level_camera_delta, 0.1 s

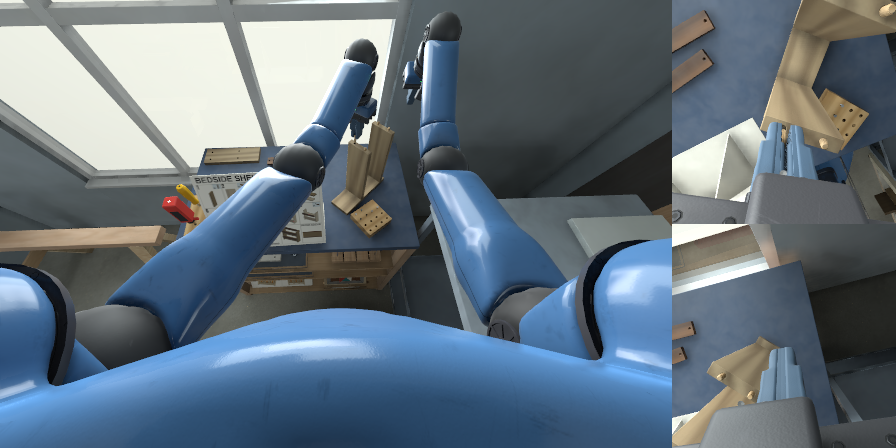R 245 457 710, 1 93 37, 100 0 -2, 0. L 67 503 603, 4 100 8, 83 2 -56, 6. Base. Head -2 62. Camera 1677, 0 88 47, 100 0 0

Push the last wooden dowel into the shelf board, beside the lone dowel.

R500500500500500500501 L499501500500500500494 B500500500
